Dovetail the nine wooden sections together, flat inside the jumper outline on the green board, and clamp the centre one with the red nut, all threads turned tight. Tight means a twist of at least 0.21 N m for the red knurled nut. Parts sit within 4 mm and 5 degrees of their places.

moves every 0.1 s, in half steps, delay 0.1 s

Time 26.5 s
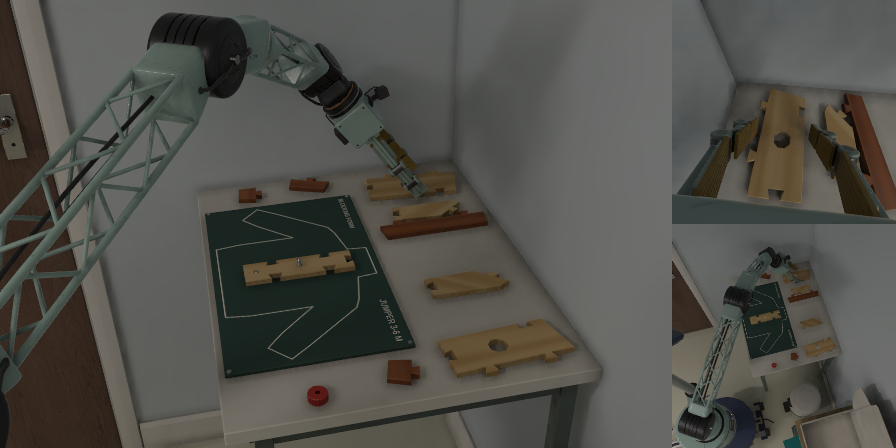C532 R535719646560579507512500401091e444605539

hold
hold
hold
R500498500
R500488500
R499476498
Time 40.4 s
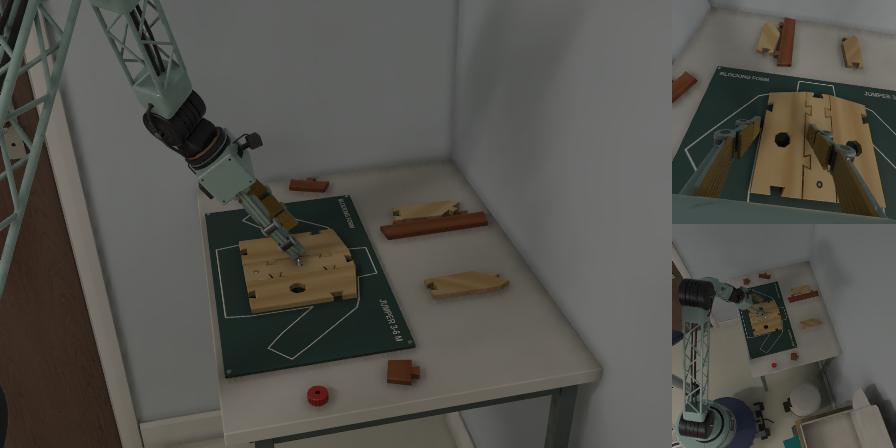C532 R470715583554583511519500402092e411543514

R500484500
R500468506503494501511
R501456519504488500500
R506454539507476501500
R508464566512462502500
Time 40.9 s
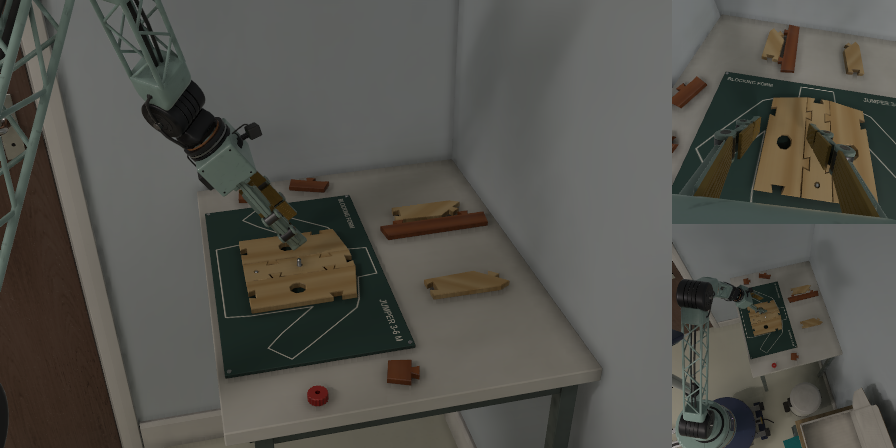C532 R470708585554583515524502403094e411539510

R511474578514456503500
R508486579513456505500
R508492575512458508500
R509494572510460509500
R509496568509462507500
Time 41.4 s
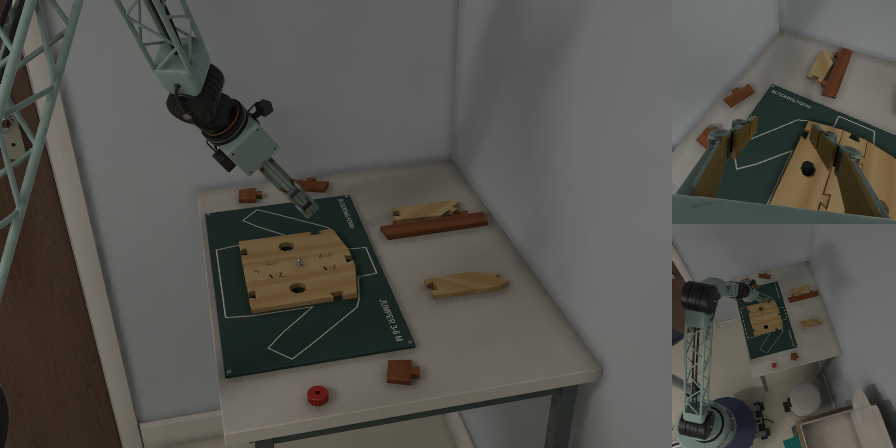C532 R472702606539582541559512420103e421537505

R508496566507464506500
R508496581502460506500
R512494595500454504500
R510494585499460503500
R511490567497470499500
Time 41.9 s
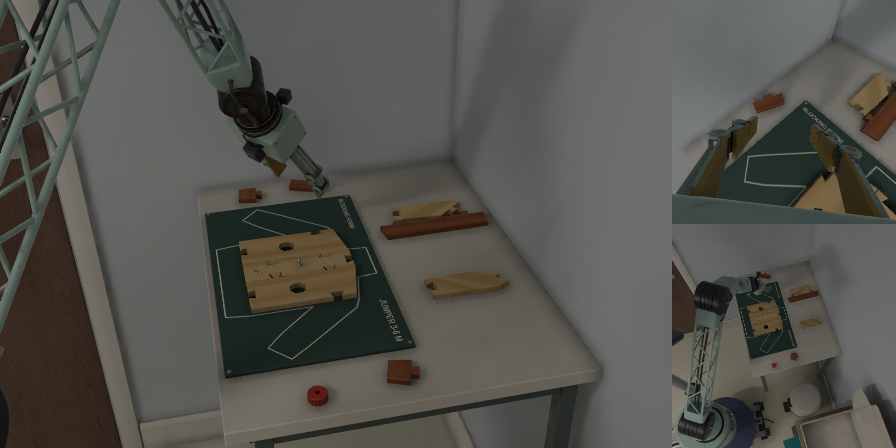C532 R474704624519583553583515447103e432544509

R507488558497478497500
R506496550497480497500
R504502555498478494500
R503510564494472492500
R503522564491472489500
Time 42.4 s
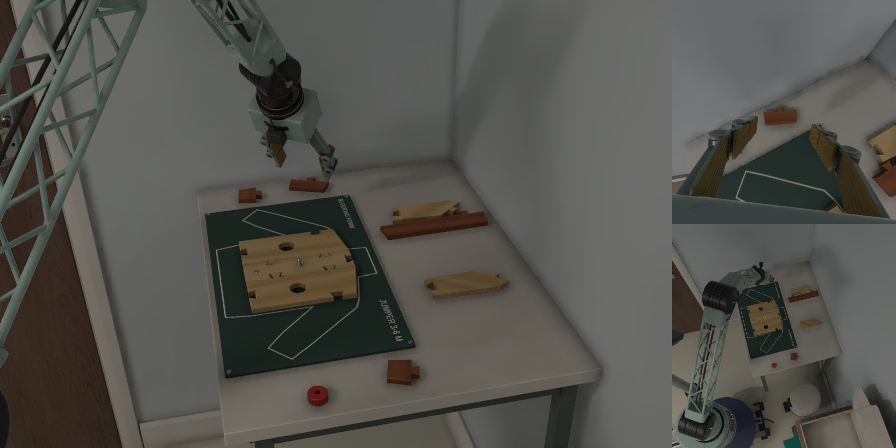C532 R476703637511585552593510464103e435551513

R505530552493476488500
R501532534498486490500
R501528517502494495500
R498516505
hold
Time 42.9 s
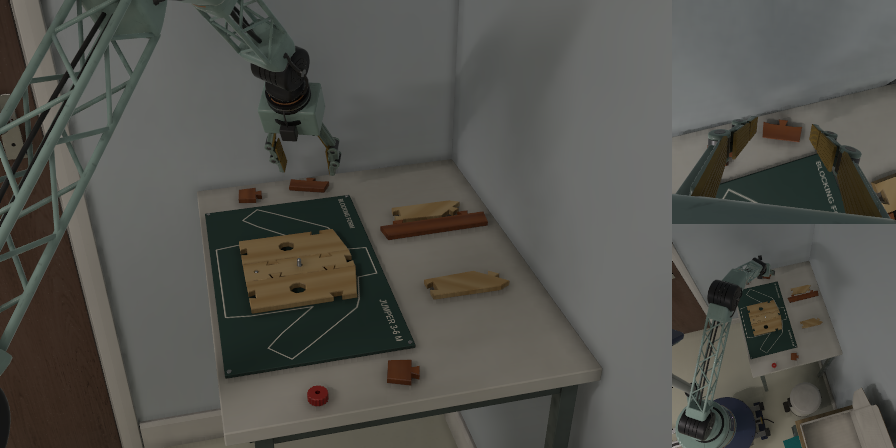C532 R477711649509588547598500481103e436563522

hold
hold
hold
R500506500
R500512500
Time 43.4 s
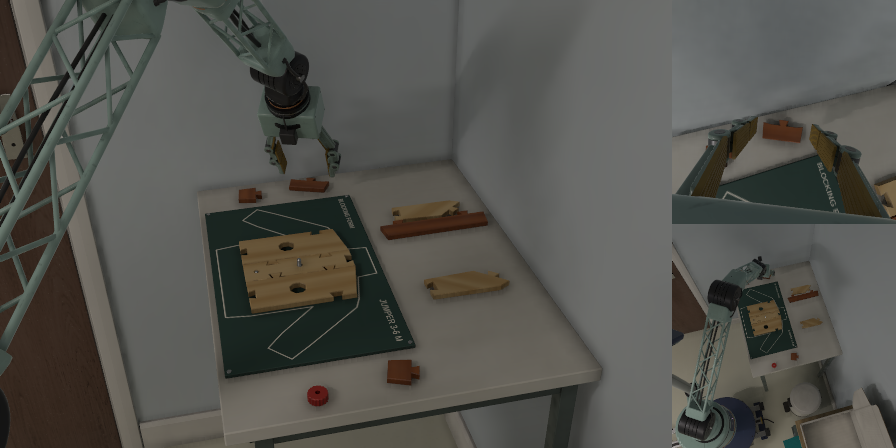C532 R476711649509587548598500481103e436563522

R500522500
R500528500
R500530500
R499526498
R499518498
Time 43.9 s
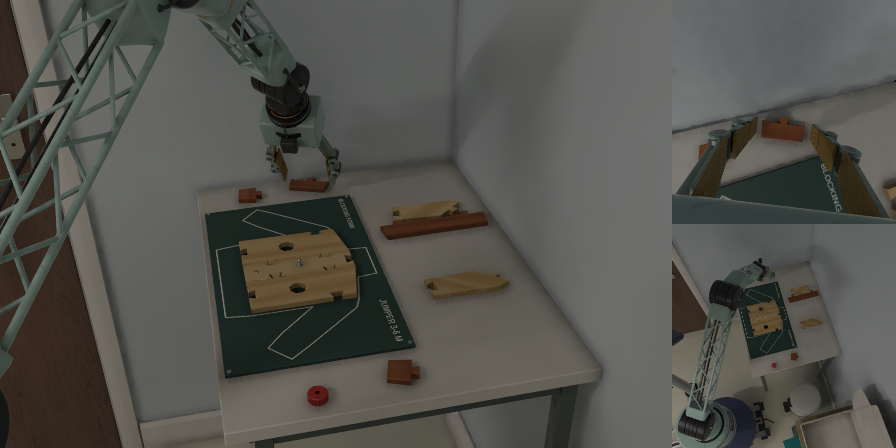C532 R476717649509587548598500481103e437566524

R500510500500500500472
hold
R500500500
hold
hold
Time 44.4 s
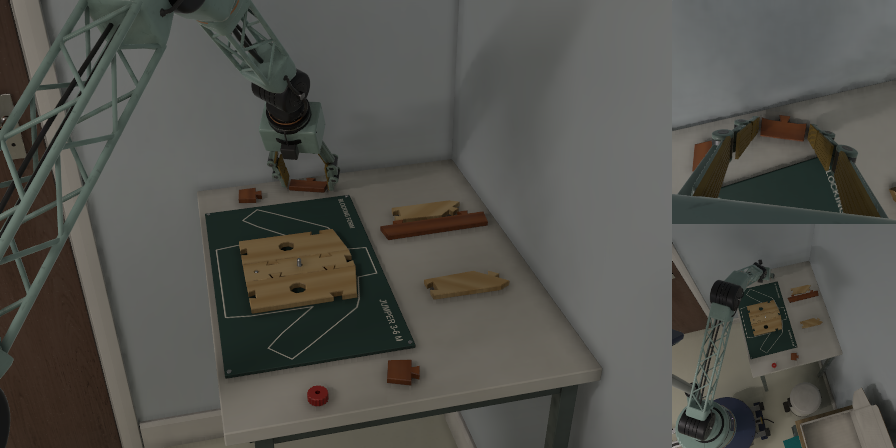C532 R476719648509587548598500481090e437568525

hold
hold
R500490500
R500478500
R502460495498496501500
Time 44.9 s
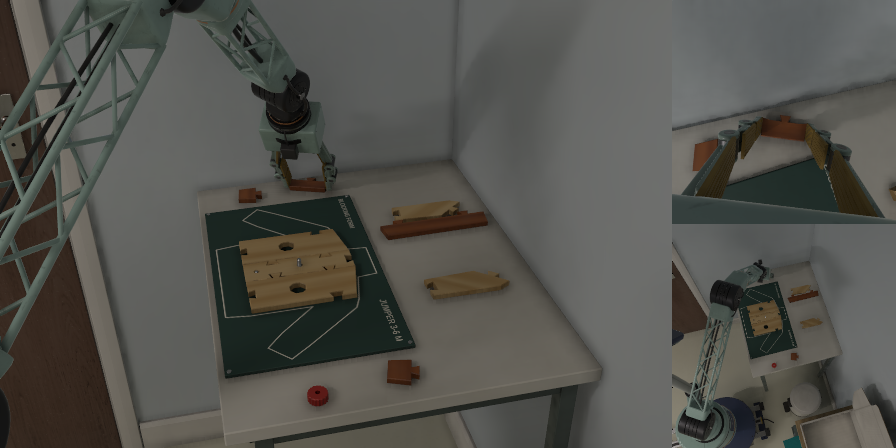C532 R476719648509587548598500481085e437567524

R504454490498492501500
R508458477498484501500
R513466469500478500500
R517476458501472502500
R522480454499466503500
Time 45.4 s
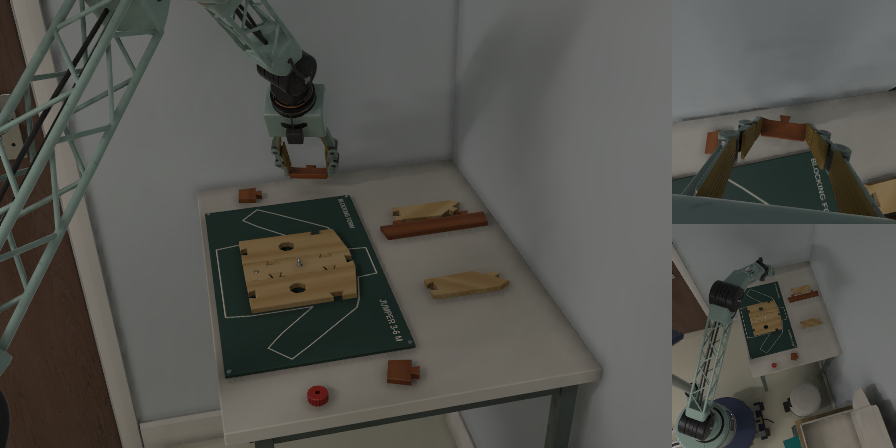C532 R478708643504587549600499494085e441558517

R525486446499460503500
R526490439497454503500
R529492429500448504500
R533494419500442504500
R537496413500436504500
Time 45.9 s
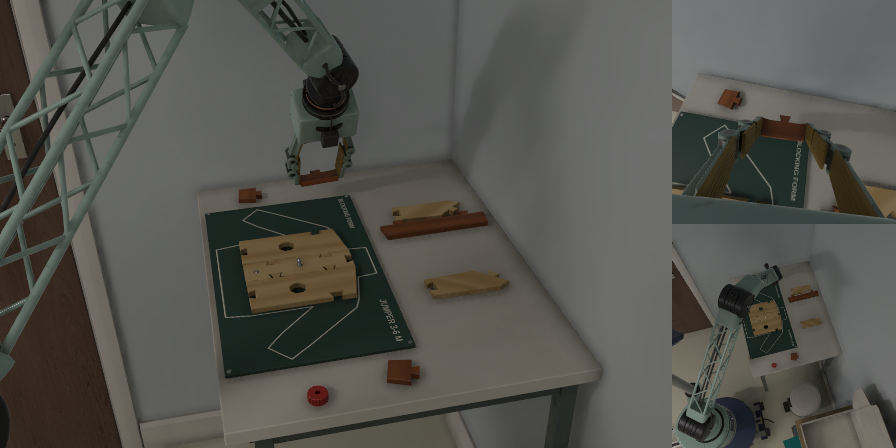C532 R484704629487587547595498530085e451555509

R539500412497434503500
R538502410495434504500
R534504412495434504500
R535504413497434503500
R535504413496434502500
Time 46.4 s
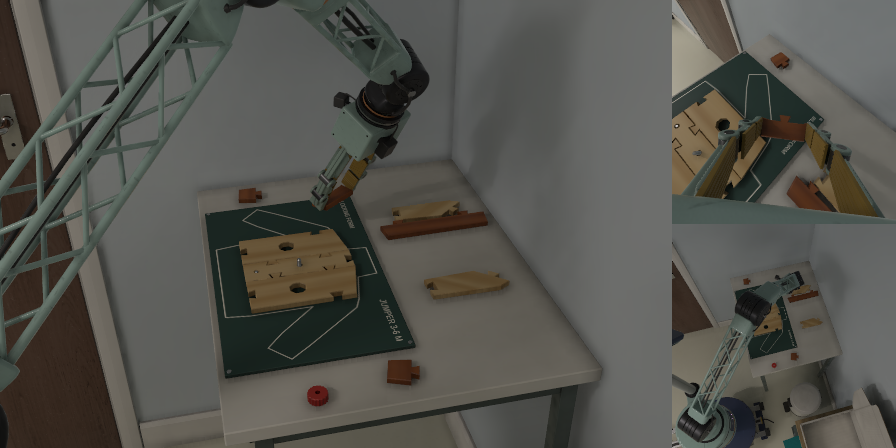C532 R494704605462587531562499578085e468560502

R533506414496436502500
R531508415496436502500
R528512418496438502500
R525518426496444500500
R523524440494454500500
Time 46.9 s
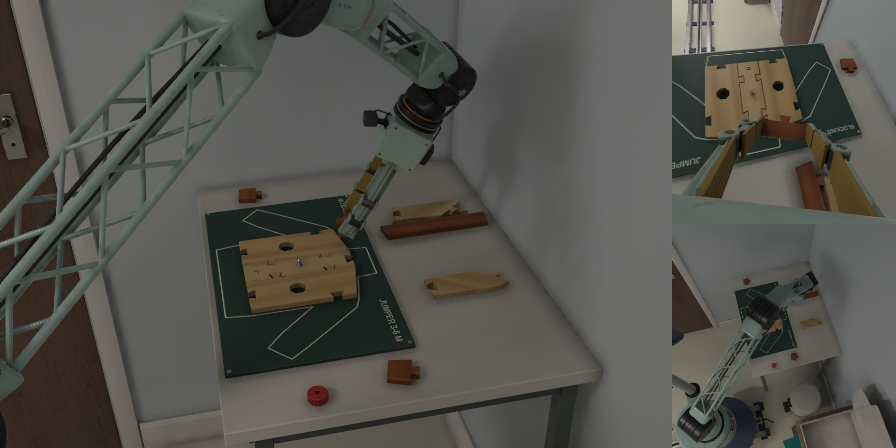C532 R503705582451587506508498600085e479569501

R515532454496464500500
R510532472496476500500
R503526486497488499500
R501518497
R500508500
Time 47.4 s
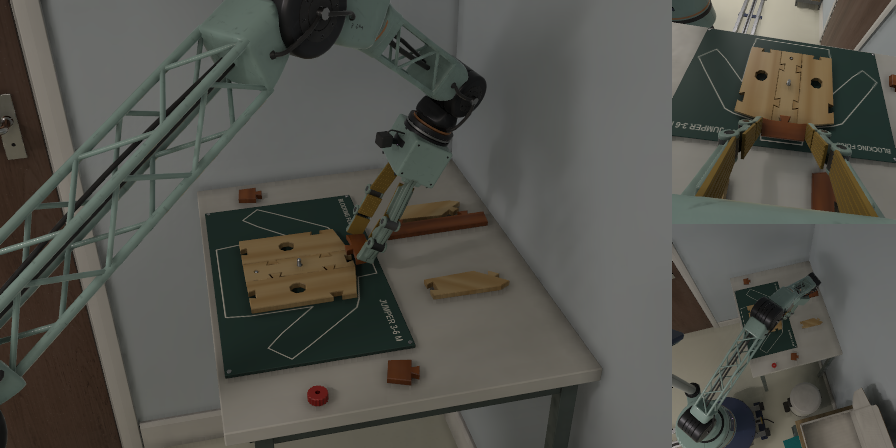C532 R506712572451587490480500598085e482577503

hold
hold
hold
R500502500
R501504502
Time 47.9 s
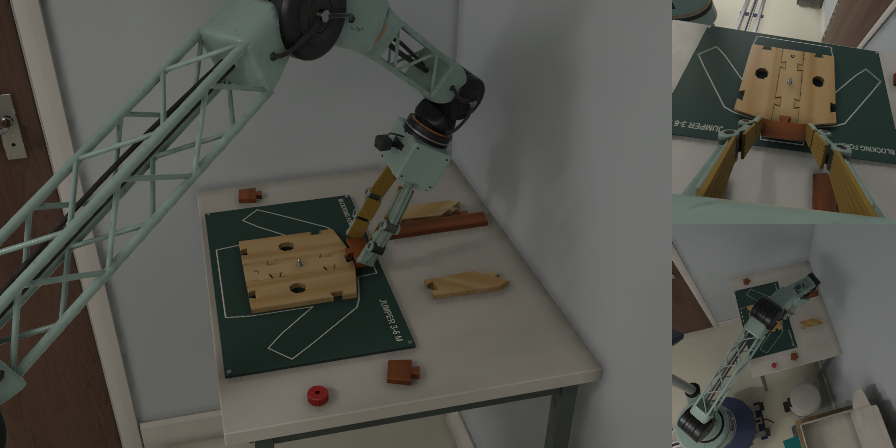C532 R506713572452587490480500598085e482577504

R499508503
R498508501
R500510500
R502508499
R500510500
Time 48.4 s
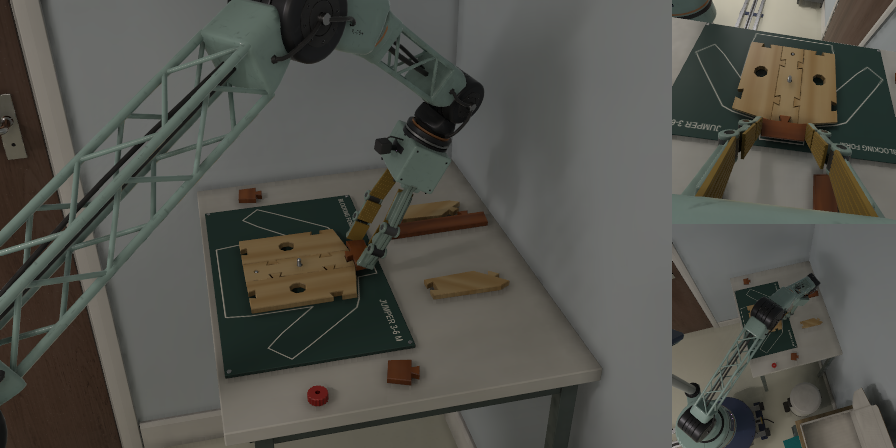C532 R507715572452587490480500598085e482579505

R499508498
R500510500
R500508500
R500506500
R500502500
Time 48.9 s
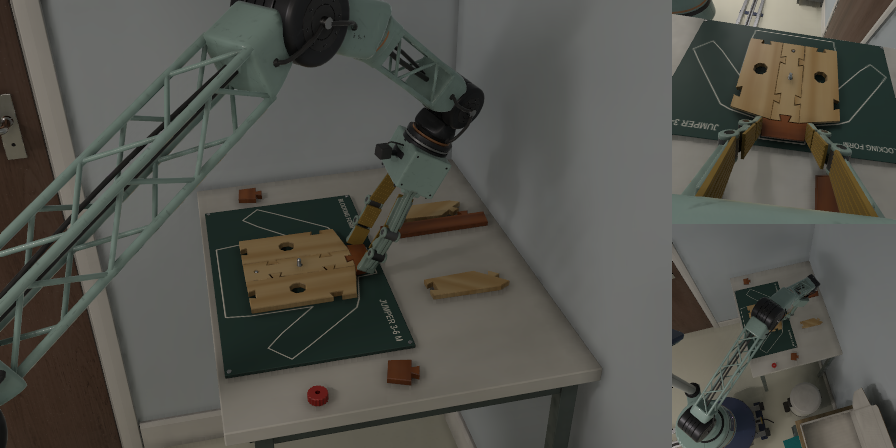C532 R506717572452587490480500598085e483580505

hold
hold
R500502500500500500510
hold
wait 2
R500492500
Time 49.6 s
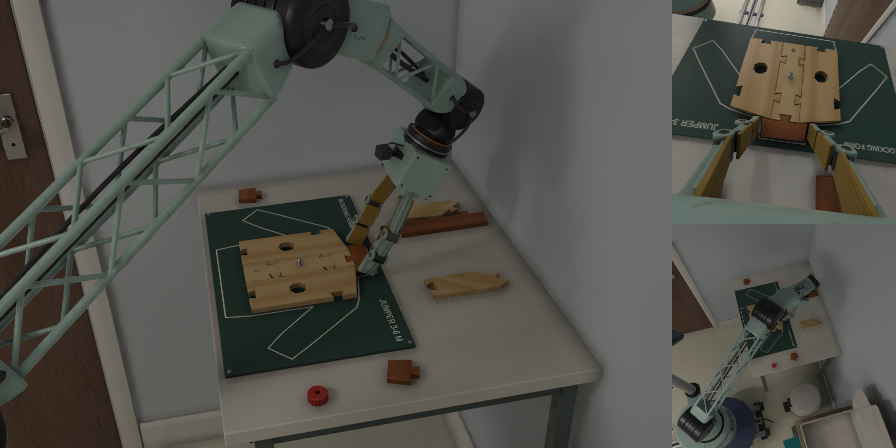C532 R506718572452587490480500598095e483580505

R500482500
R504466498504502498475
R508452494508504499500
R519446488520506500500
R533456480534510499500
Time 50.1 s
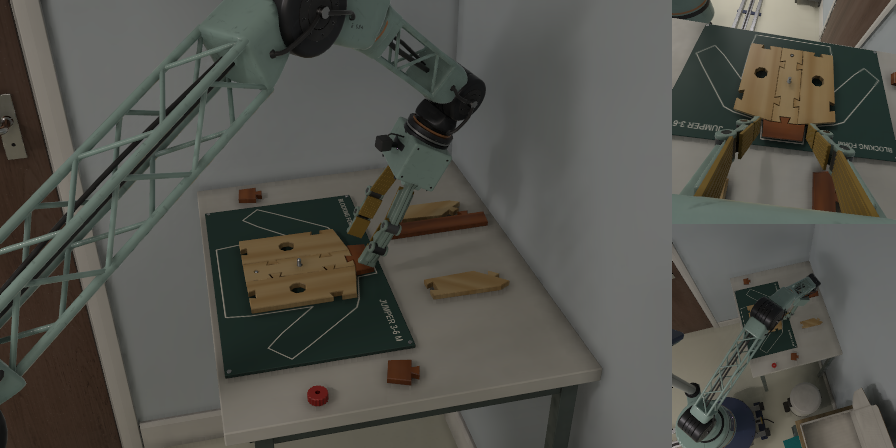C532 R508709571452588495482496598078e482571499

R546468470545516494500
R554474464552522484500
R561482463549524473500
R561488463539524459500
R557494465526522454500
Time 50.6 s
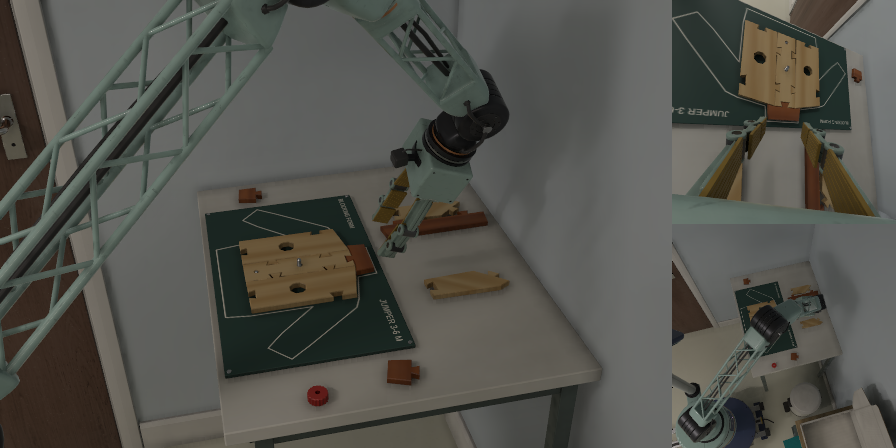C532 R521702564467586538493457590070e482546474

R551496467512518451500
R549498473500514450500
R543500478494510450500
R537502480488508455500
R536504483484508457500
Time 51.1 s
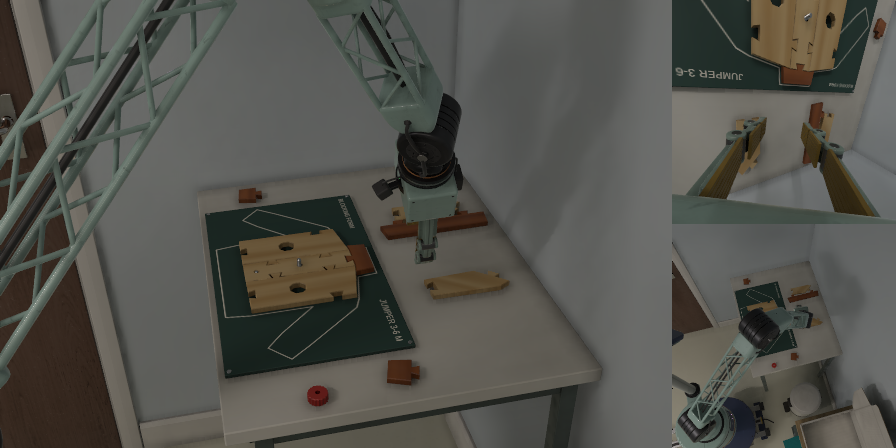C532 R533702557506587549486452587070e474535469

R535506485478506459500
R534510483475506461500
R537510489473506462500
R534516488470508465500
R531520487469508472500
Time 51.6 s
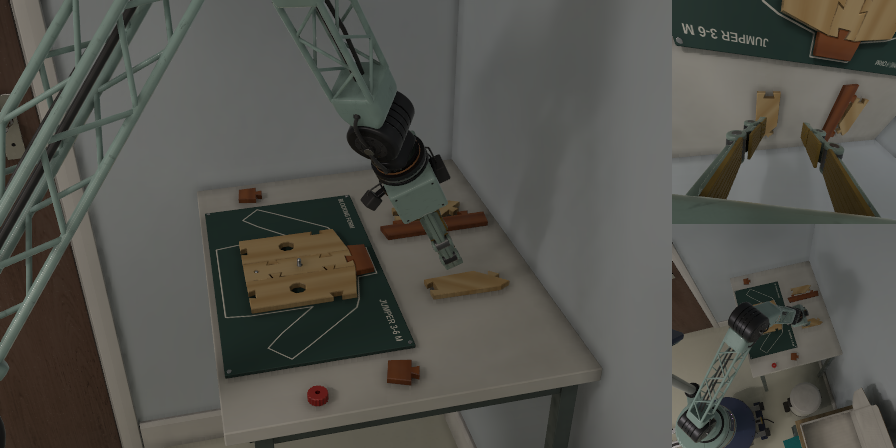C532 R543703554538586533476474594070e465533476

R526528489470508476500
R524530494476506480500
R513528499486504487500
R506520500
hold
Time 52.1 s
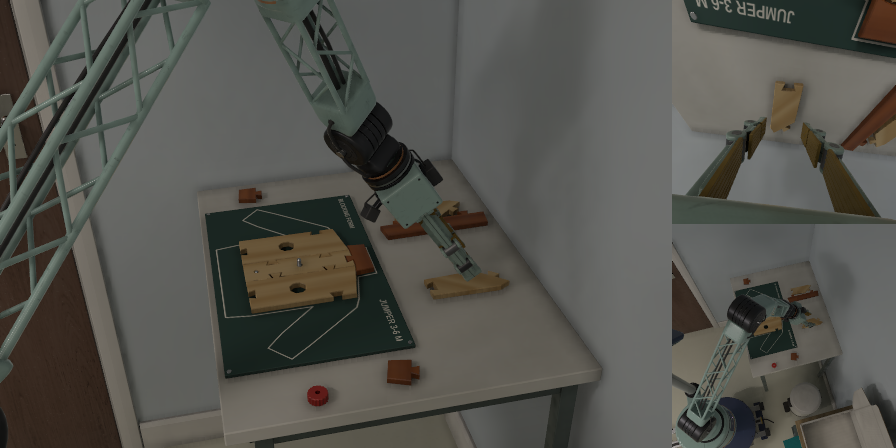C532 R550709551554583513478499598070e463541488

R500504500
R500500500
hold
hold
R500500500
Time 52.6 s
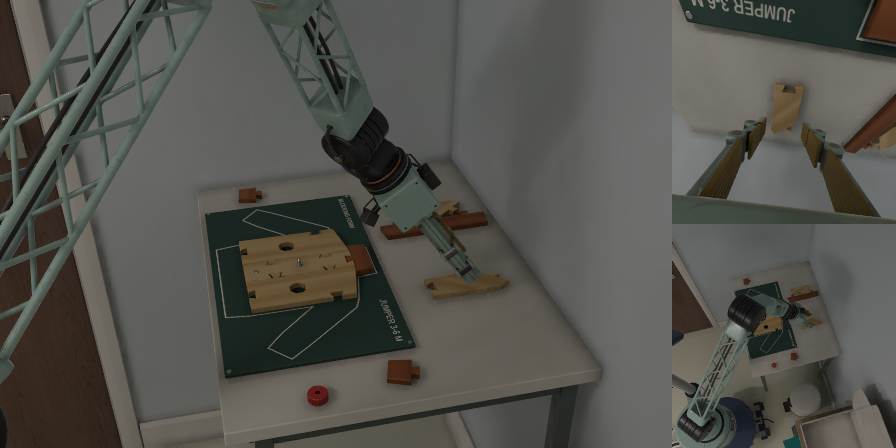C532 R550711551556582513478500598070e463543489

R500504500
R500510500498500501500
R500520500
R500528500
R500530500500502500500
R500526500
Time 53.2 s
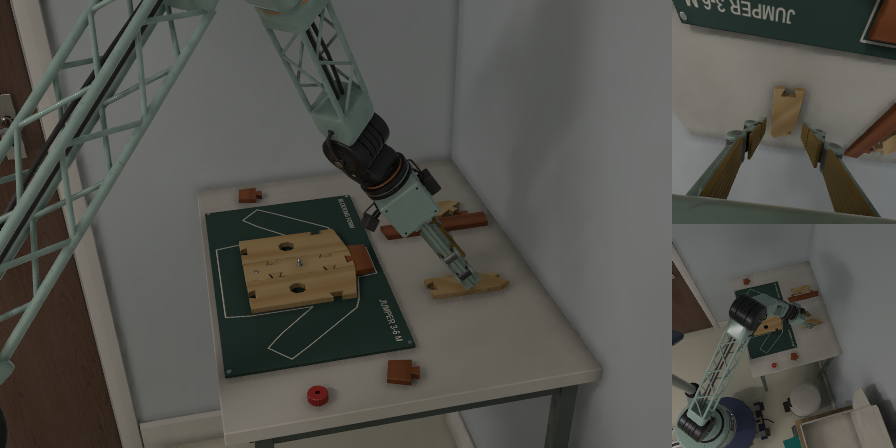C532 R550715551555582512478500598070e464545491

R500516500
R499510498500498500473
hold
R500502500500500500500
hold
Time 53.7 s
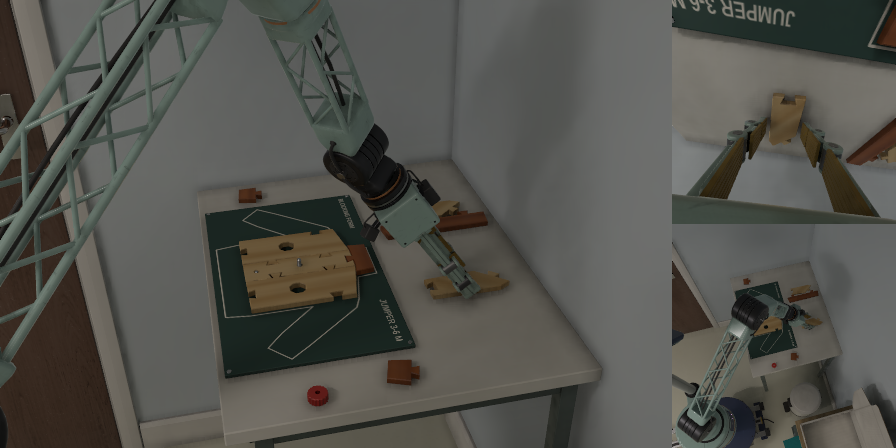C532 R550719551555582512479500598063e465548493

hold
hold
R500498500
R500490500
R497478499
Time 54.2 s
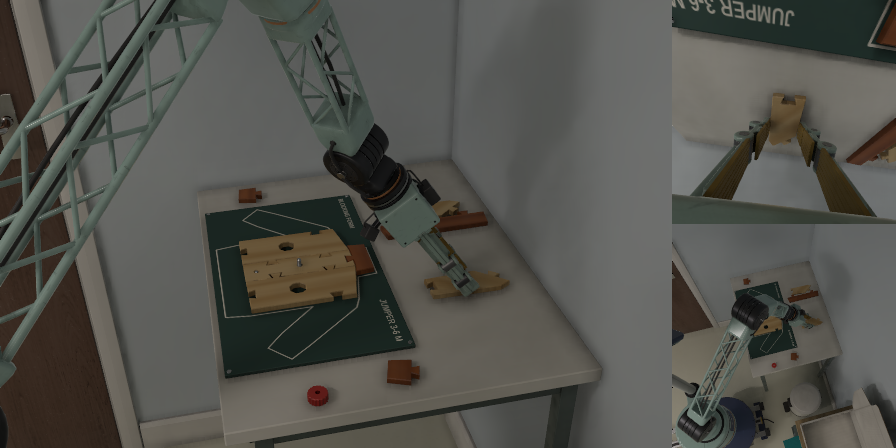C532 R550718551555582512479500598054e465548493

R493460499500498500500
R484448494500496500500
R458448483500488500500
R435456475500480500500
R422468470500476500500
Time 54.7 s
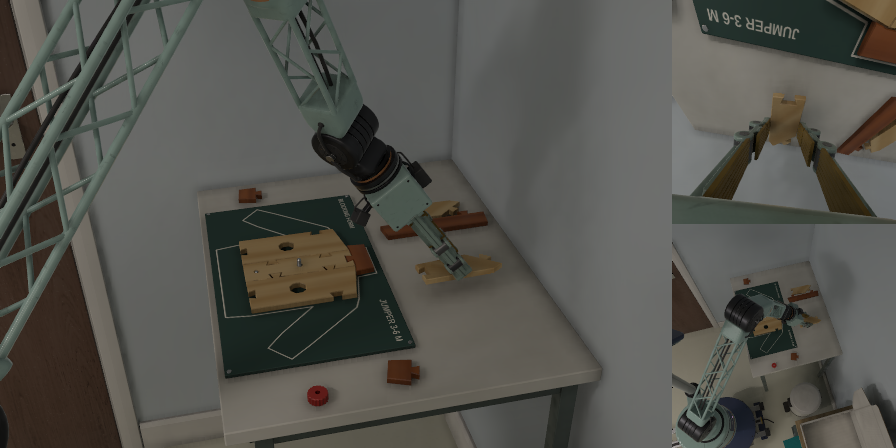C532 R544707549555582516472500596054e460539487

R420484469497476503500
R421496468497478503500
R424500469497478503500
R425502471499478503500
R421502468499476503500
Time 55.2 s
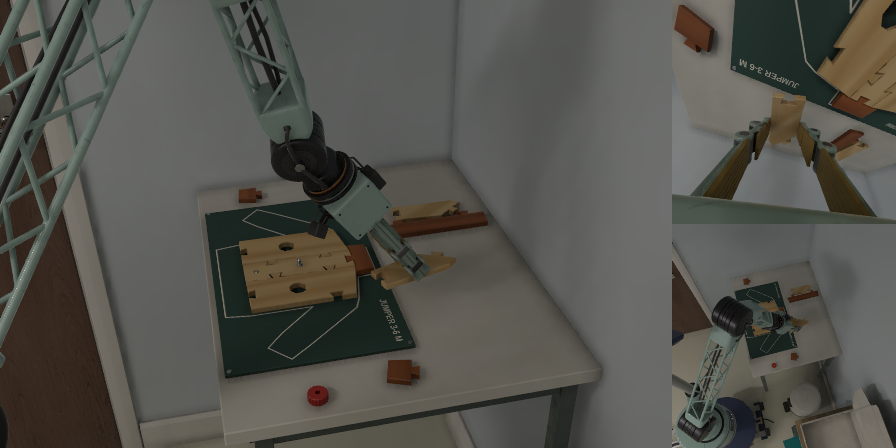C532 R521703540550582528450501587054e450526478

R416502466500474504500
R410504467500472504500
R402508463498470505500
R403512465499470503500
R412516468499472503500
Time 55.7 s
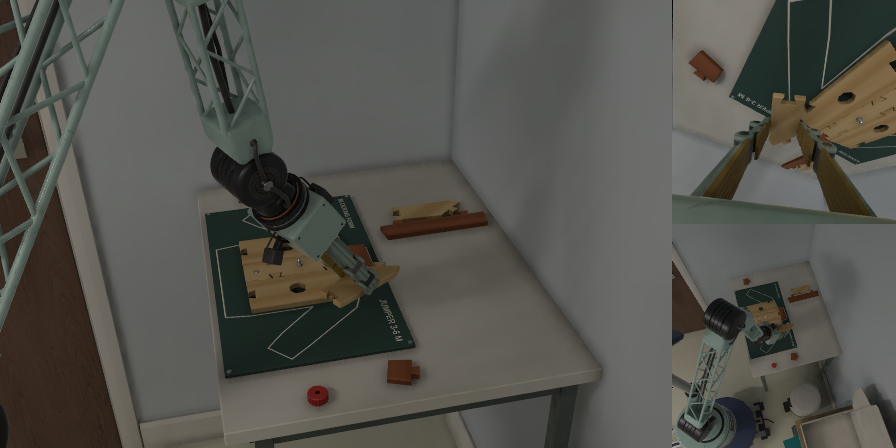C532 R499704531543582539431501573054e445521474

R431526475500476504500
R452532484498482505500
R470532491500490504500
R486526497
R497516499501498502500
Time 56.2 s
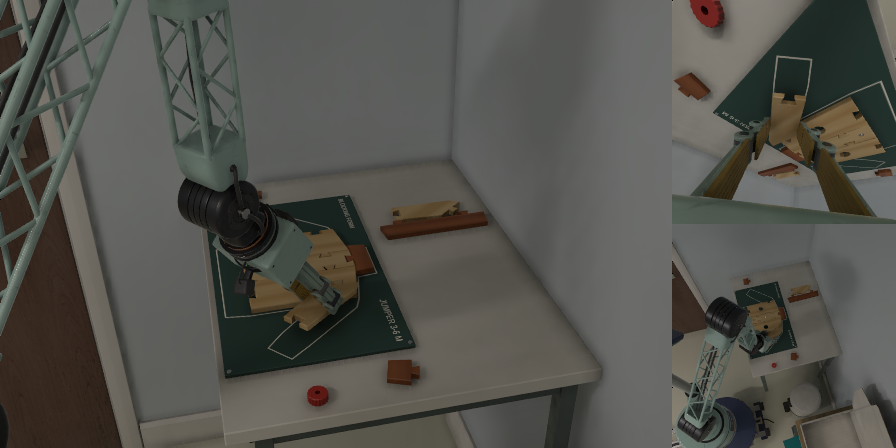C532 R484711526535582545421501561054e446523476

hold
hold
R500500500
hold
R501502502
R501506502498498501500
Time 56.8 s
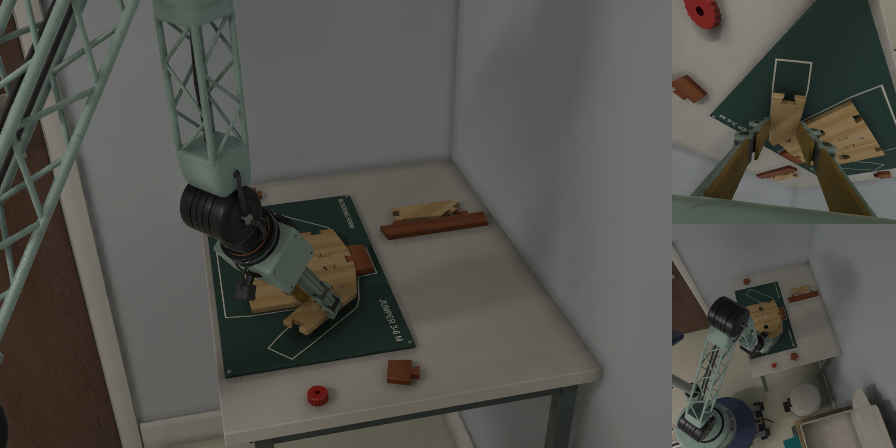C532 R484712526534582545421500561054e448525478

R501510502
R501510502
R500508500
R500508500
R500508500
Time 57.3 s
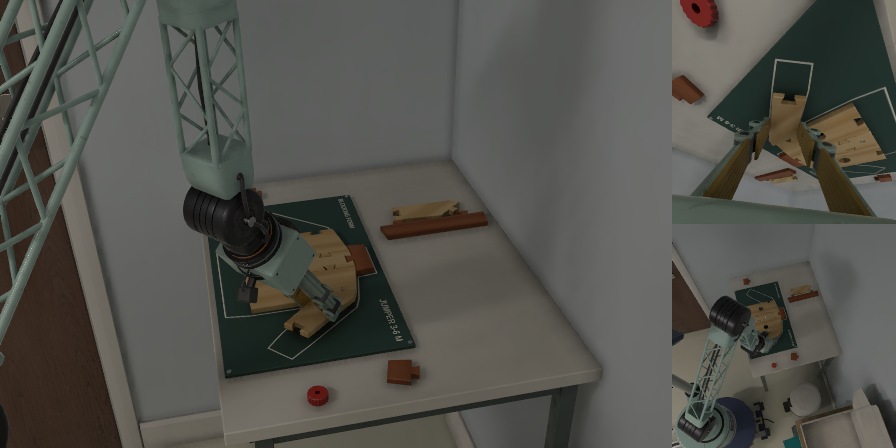C532 R484714526534583545420500560054e450527480

R500510500
R499510498
R500508500
R500506500
hold
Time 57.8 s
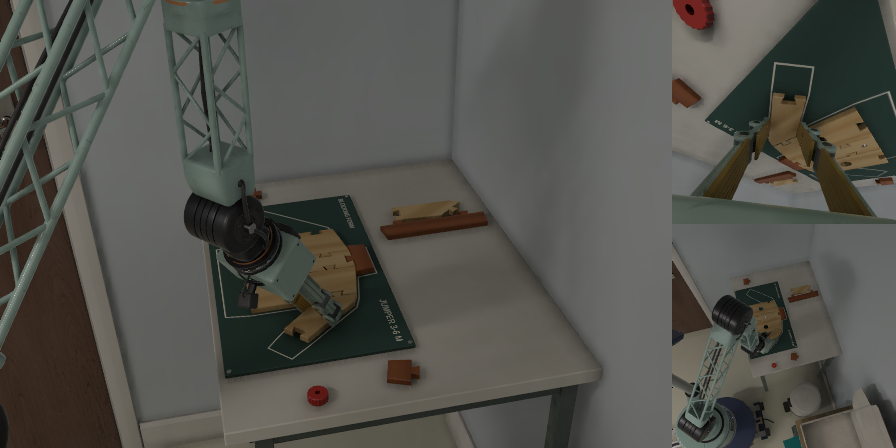C532 R484717526534583545420500560054e451529481

hold
R500502500500500500510
R500502500500500500509
hold
hold
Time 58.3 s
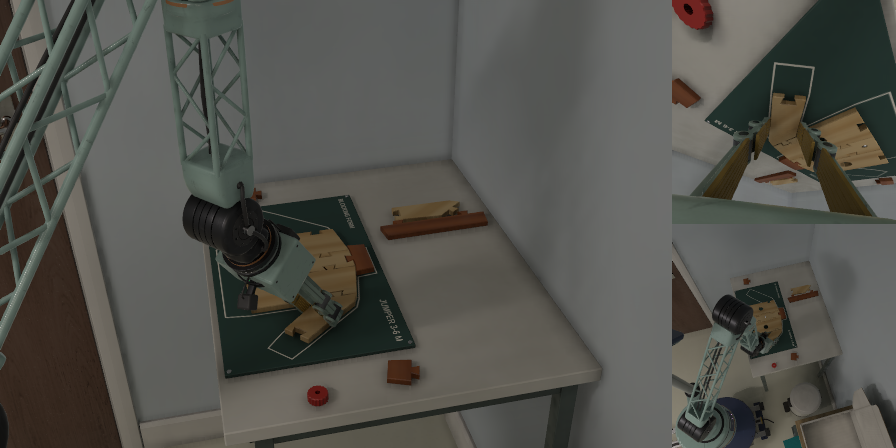C532 R484717526534582545420500560061e451529482

R500498500
R500488500
R500476500498500501500
R505458496497504503500
R511444489497508508500
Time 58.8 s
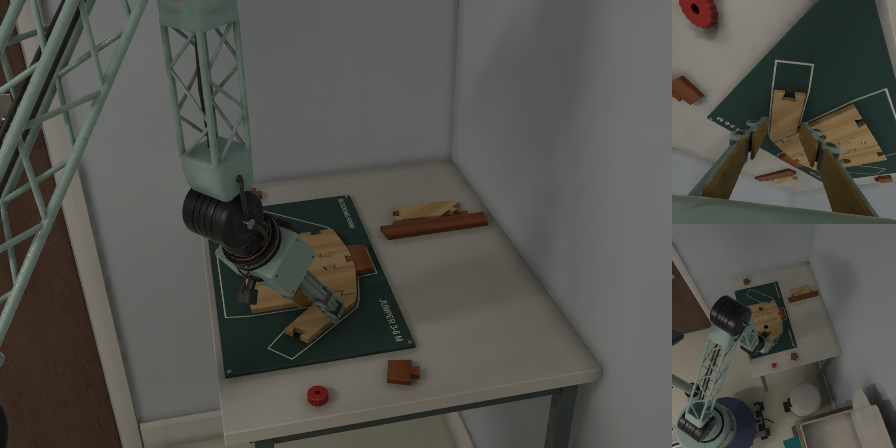C532 R484713526534583544420500560063e449527480

R528446473490520517500
R544458460485532526500
R553470451482540534500
R554480449481542536500
R549490456484538533500
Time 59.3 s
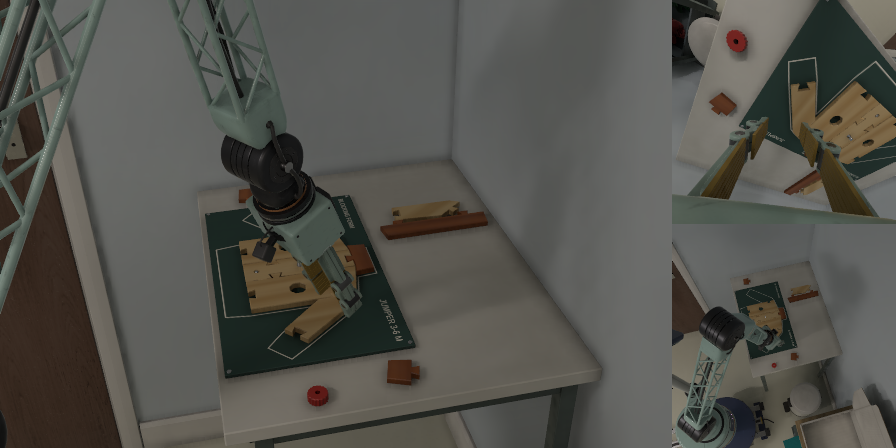C532 R494702517524593527439493579063e445514462

R544496460486534530500
R546502454486534528500
R545502457486534528500
R550508453484538533500
R556510448482542540500
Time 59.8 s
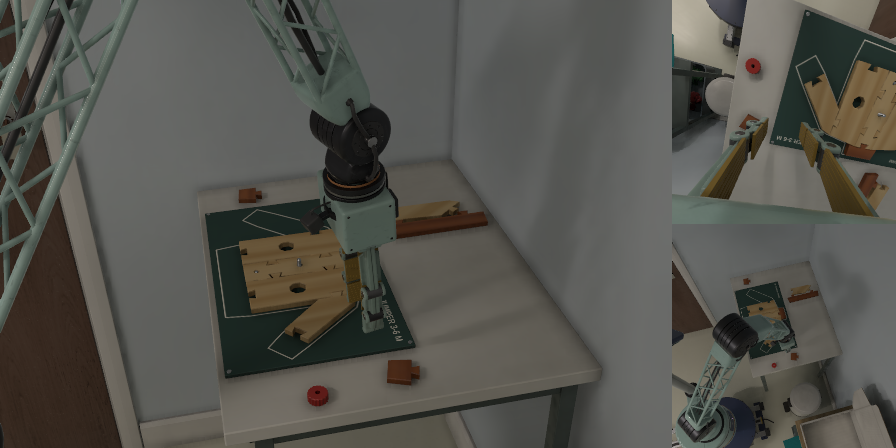C532 R506701505502599510471491595063e455516455

R555518451484540539500
R549524456487534536500
R537532465488526529500
R527540476492520521500
R514534487496510510500
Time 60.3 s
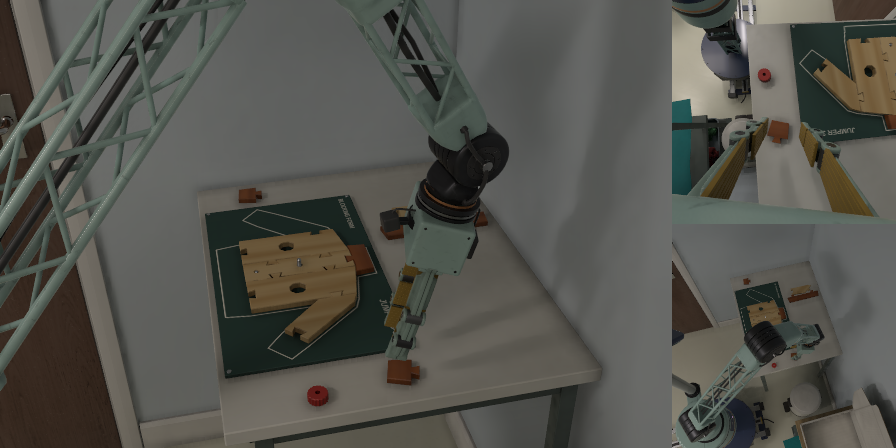C532 R519706494471596502505499600063e480530453

R505524496
R497512499500500500500
hold
R502502499499500498500
hold
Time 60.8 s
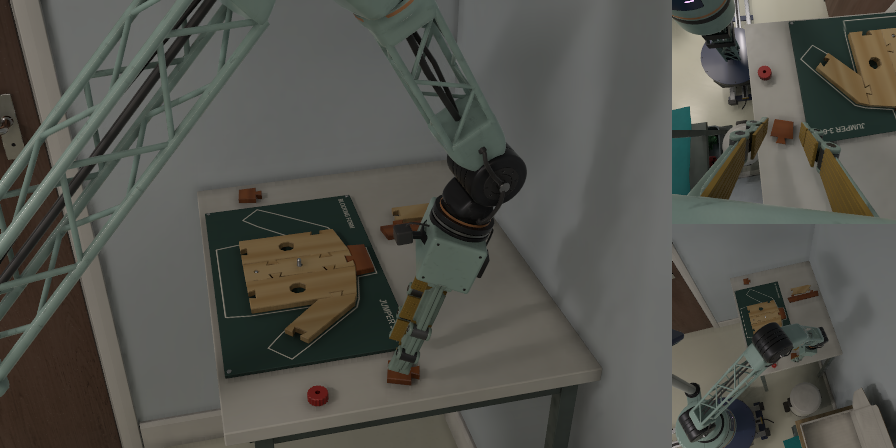C532 R520711493468595502508501600063e486536454

R500500500
hold
R500504500
R500512500500502500500
R500522500
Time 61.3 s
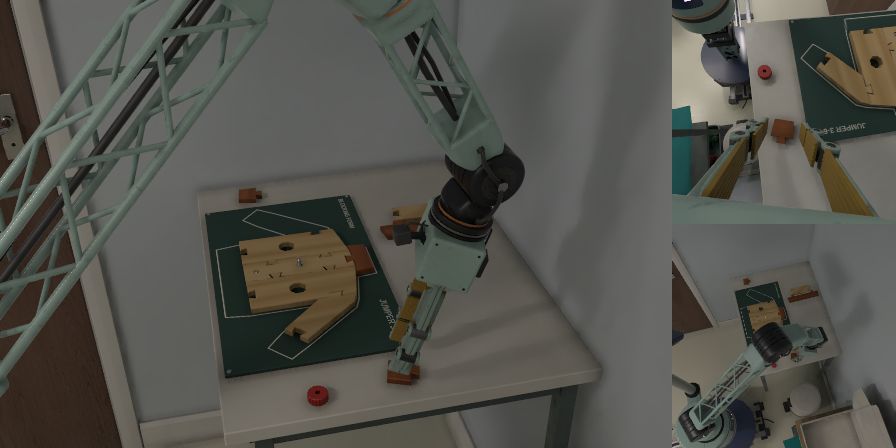C532 R520711493468595502508501600063e486536454

R499530498502502499500
R500530500
R500524500
R500516500
R500512500500500500473
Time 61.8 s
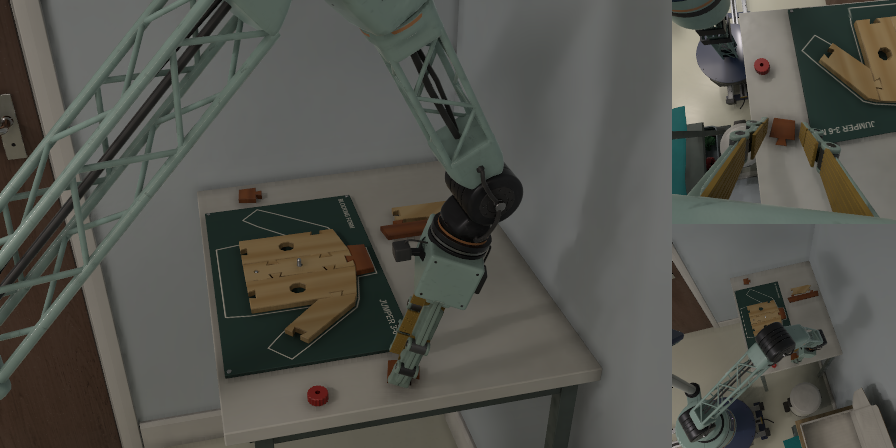C532 R520718493468595503509500600063e490540456

hold
hold
hold
hold
hold
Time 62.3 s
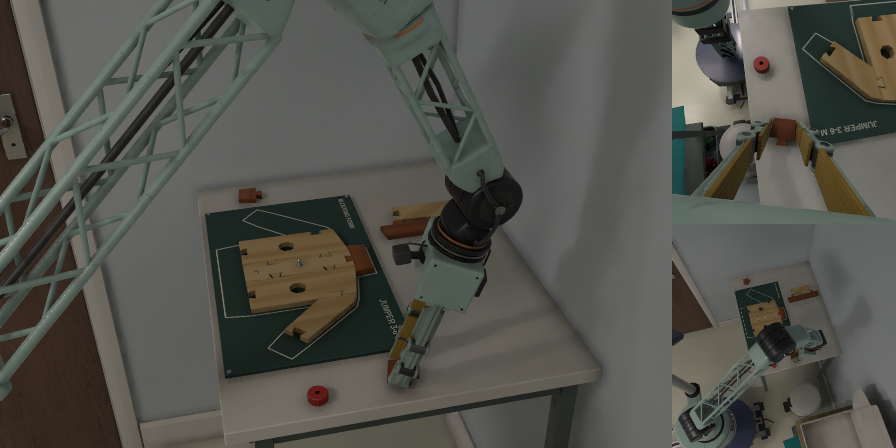C532 R520719493468595503509500600049e490541456

R500498500
R500490500
R498476501
R493456503500496500500
R482444508500488500500
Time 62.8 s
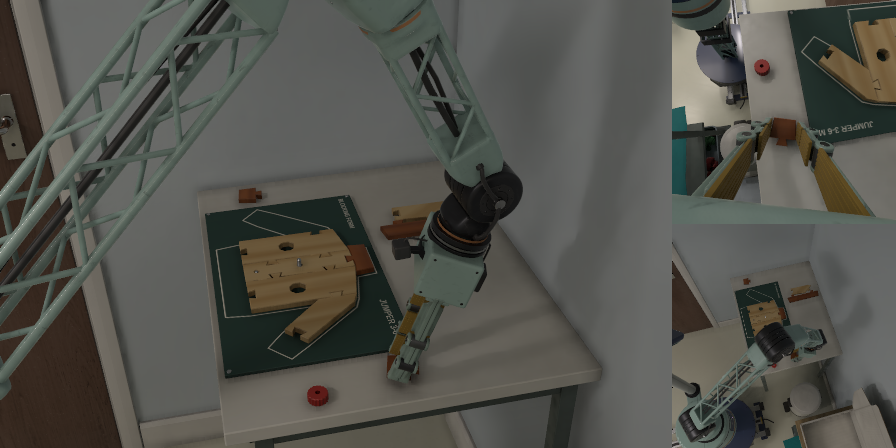C532 R519714493468595503508500600049e487538455

R456446519500470500500
R432458529498456501500
R421472534496450502500
R423486533497448503500
R432496529499454503500
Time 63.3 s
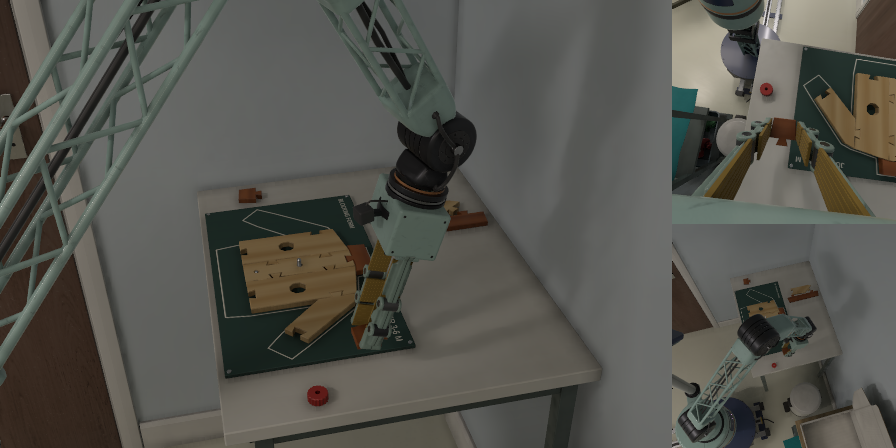C532 R502704500471595490469500595049e472529463

R438500524499462503500
R433500526499460503500
R424504532501452502500
R420510532501450502500
R426518529501454502500
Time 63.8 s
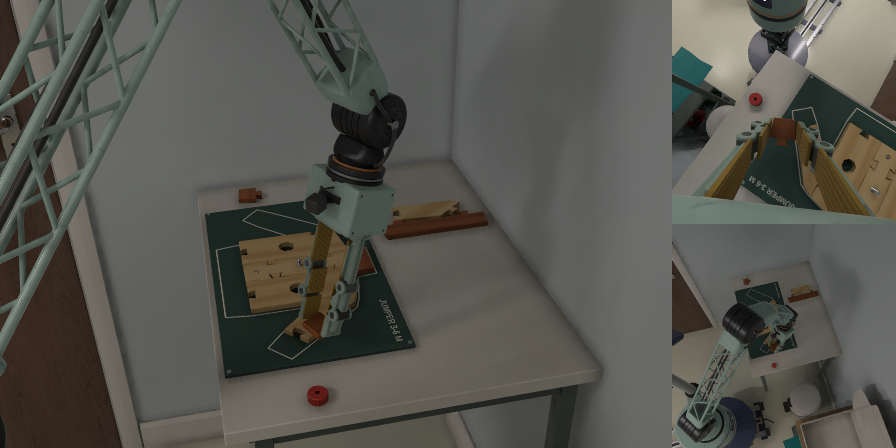C532 R485705507476595479436501577049e461528472

R441528525501462502500
R457532516499474503500
R477528508501488502500
R493520503503496501500
R500510500
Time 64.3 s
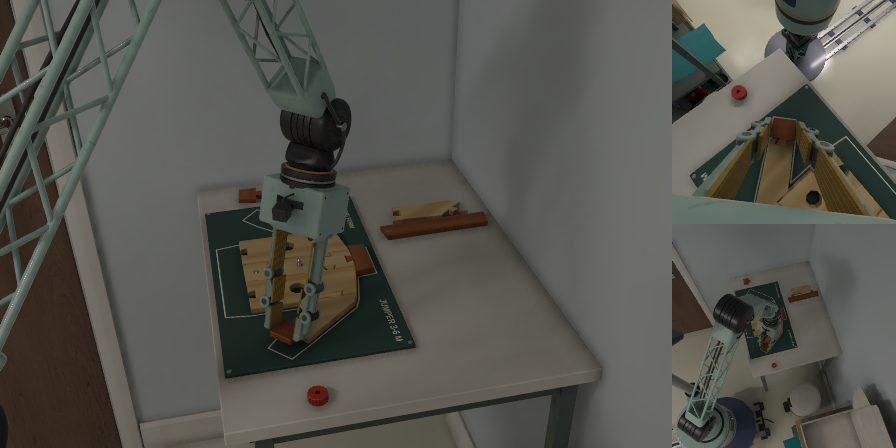C532 R473712511482595473418501557049e452531484

hold
hold
hold
hold
R501502502
R503506501
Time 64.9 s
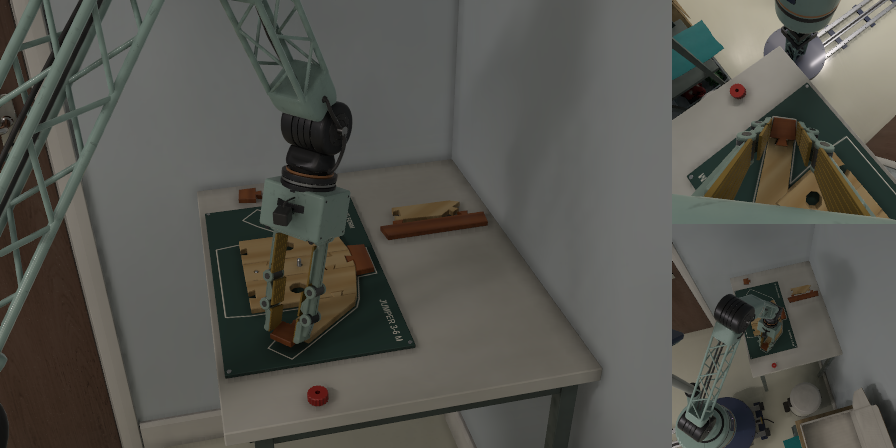C532 R473713511482595474418500557049e452531484

R502508499
R500508500
R500508500
R500510500
R500510500
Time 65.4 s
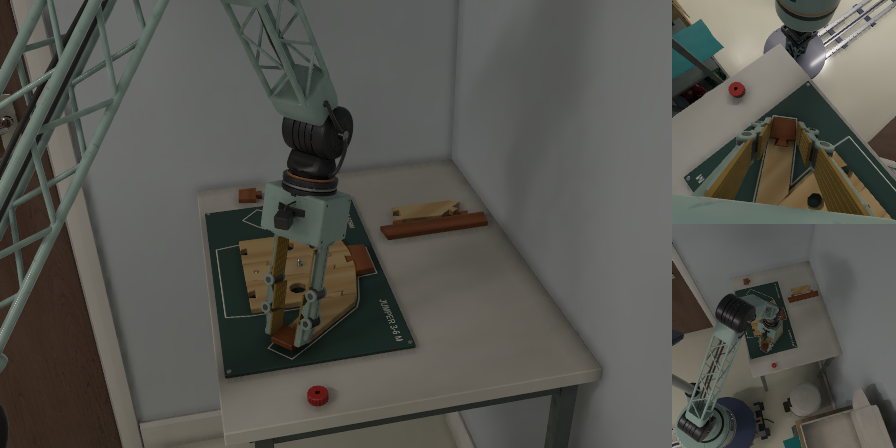C532 R473715511482595474418500557049e453533485

R500508500
R500508500
R500508500
hold
hold
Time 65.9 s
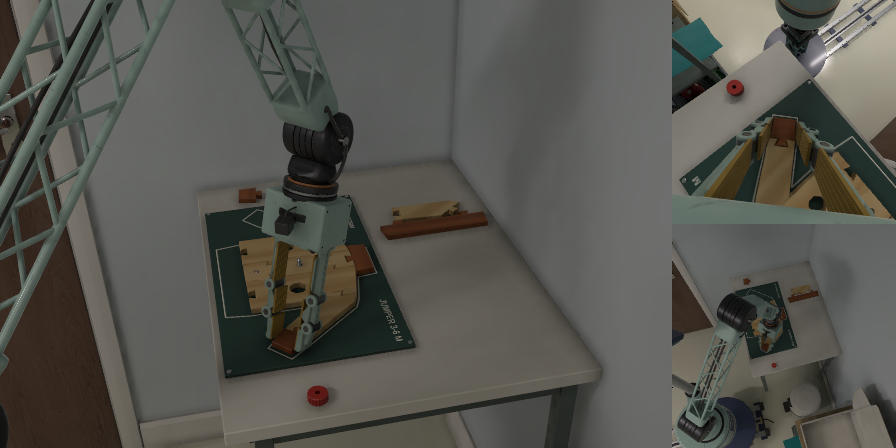C532 R473717511482595474418500557049e454534486

R500500500
hold
R500500500500500500510
R500500500500500500508
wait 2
R500498500
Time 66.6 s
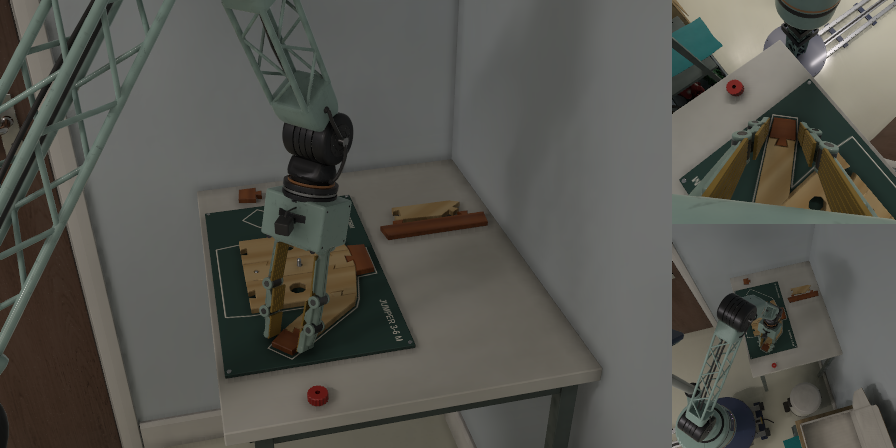C532 R473717511482595474418500557059e454534486

R500488500
R501474502500502500460
R505456507500506500460
R513446516502512499467
R531446537506530498500
